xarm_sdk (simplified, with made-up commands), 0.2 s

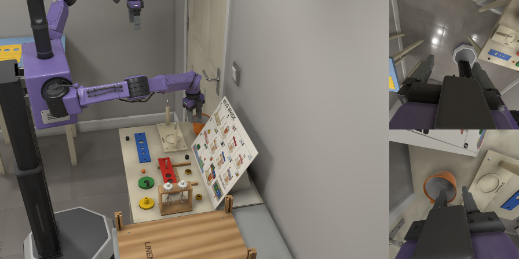R 662 -132 112, 10 4 -99, -94 -32 -11, 40. L 499 309 433, 0 0 -100, 0 -100 0, 94. Base. Camera 35 -1701 1227, 30 76 -57, 93 -35 3
right.set_servo_cartesian([661.9, -131.8, 112.1, -173.7, 0.2, -71.0])
right.set_gripper_position(358)
left.set_servo_cartesian([499.1, 309.2, 433.1, -180.0, 0.0, 0.0])
left.set_gripper_position(850)
base.move(0.0, 0.0, 0.0)

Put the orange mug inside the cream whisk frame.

right.set_servo_cartesian([661.1, -131.2, 86.7, -173.7, 0.2, -71.0])
left.set_servo_cartesian([499.3, 309.1, 433.1, -180.0, 0.0, 0.0])
base.move(-0.1, 0.0, 0.0)
